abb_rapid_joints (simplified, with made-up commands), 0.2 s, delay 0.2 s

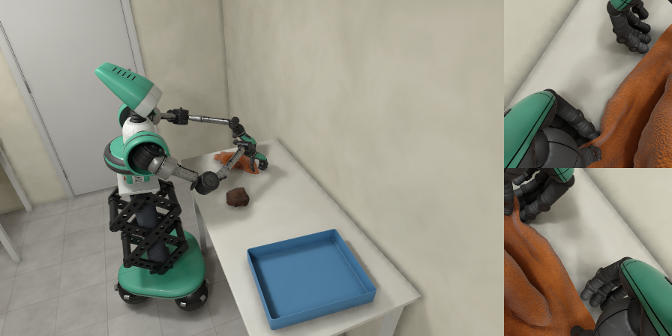R joints 57 16 -50 74 34 -68 20, 621 -36 16, -6 -2 -100, 93 36 -6, 32, tips 15 23 125, 21 70 125, 4 70 125, -12 71 121, -28 72 109. L joints 70 31 -68 71 60 -60 12, 630 126 17, -12 6 -99, -89 44 13, 2, tips 15 -37 125, 21 -54 126, 1 -53 127, -13 -48 122, -28 -49 109. Torso joints 239. Base. Camera 49 -1519 1123, 28 77 -57, 93 -36 -3
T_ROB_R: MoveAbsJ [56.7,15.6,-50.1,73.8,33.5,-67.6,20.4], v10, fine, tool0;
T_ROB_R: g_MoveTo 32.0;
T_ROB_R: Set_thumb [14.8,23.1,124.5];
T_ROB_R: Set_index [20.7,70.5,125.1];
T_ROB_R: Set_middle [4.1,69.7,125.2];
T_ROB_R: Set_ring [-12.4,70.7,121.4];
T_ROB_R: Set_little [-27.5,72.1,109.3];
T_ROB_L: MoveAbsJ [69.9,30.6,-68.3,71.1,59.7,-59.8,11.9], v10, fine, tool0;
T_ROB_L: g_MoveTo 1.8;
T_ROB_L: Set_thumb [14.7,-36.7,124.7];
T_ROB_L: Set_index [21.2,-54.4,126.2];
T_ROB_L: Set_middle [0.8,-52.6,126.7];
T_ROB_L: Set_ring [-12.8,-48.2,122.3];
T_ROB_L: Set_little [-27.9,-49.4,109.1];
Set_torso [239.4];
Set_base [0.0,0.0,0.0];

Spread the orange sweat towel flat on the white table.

T_ROB_R: MoveAbsJ [56.3,16.0,-50.1,74.4,34.0,-68.6,20.3], v30, fine, tool0;
T_ROB_R: g_MoveTo 18.6;
T_ROB_R: Set_thumb [15.0,29.9,124.5];
T_ROB_R: Set_index [20.7,64.6,125.0];
T_ROB_R: Set_middle [4.1,62.4,125.1];
T_ROB_R: Set_ring [-12.4,62.7,121.4];
T_ROB_R: Set_little [-27.6,64.1,109.4];
T_ROB_L: MoveAbsJ [69.8,30.5,-68.4,70.8,59.8,-59.6,11.7], v20, fine, tool0;
T_ROB_L: g_MoveTo 0.0;
T_ROB_L: Set_thumb [21.7,-82.4,97.6];
T_ROB_L: Set_index [18.5,-28.1,112.9];
T_ROB_L: Set_middle [5.6,-36.9,118.4];
T_ROB_L: Set_ring [-12.6,-47.2,121.9];
T_ROB_L: Set_little [-27.7,-49.9,109.1];
Set_base [0.0,-0.1,0.0];
